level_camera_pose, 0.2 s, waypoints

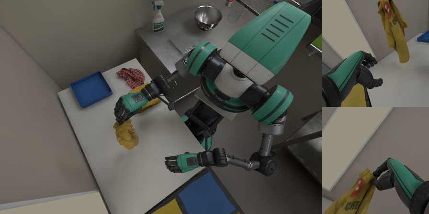R -128 597 222, -57 71 -42, -57 -70 -43, 0, tips 15 36 124, 21 50 126, 8 50 127, -13 47 122, -28 49 110. L 101 792 106, -42 90 15, 89 37 28, 51, tips 15 -14 124, 21 -80 125, 4 -80 125, -13 -81 122, -28 -83 109. Base. Camera 1916, 5 90 43, 100 -5 0
R468649306443571458443430457000t500500500i500500500m500500500r500500500l500500500 L525698277458590515589537528051t500500500i500500500m500500500r500500500l500500500 B500500500

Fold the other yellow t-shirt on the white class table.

R468649306444571458443430457001t504533485i498479490m497489493l500501500 L520695276458586528589534530052t500501500i501500500
